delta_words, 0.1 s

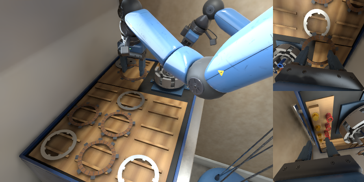R 177 389 747, -46 87 19, -38 0 -92, 46. L -35 373 579, -3 100 3, -92 -4 39, 64. Base. Camera 476, -4 64 77, 100 6 0

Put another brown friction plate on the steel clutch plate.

R right 0 L right 52 up 21 away 8 tipaway 4 tipleft 1 open 2 B500500500
